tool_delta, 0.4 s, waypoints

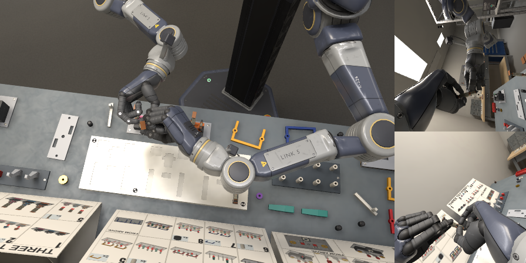R -114 752 298, 19 17 -97, -97 -13 -21, 0, tips 18 36 106, 19 55 108, 7 44 67, -10 41 59, -22 41 54. L -100 726 289, -91 41 9, 14 50 -86, 0, tips 15 -35 124, 16 -57 125, 6 -44 72, -10 -40 64, -21 -39 57. Base. Camera 1006, 2 93 36, 100 -2 0

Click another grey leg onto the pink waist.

R500500500500500500501t500504498i500497499m500500499r500500500l500500500 L500500500t501488496i502511497m500500496r500500496l501499497 B500500500
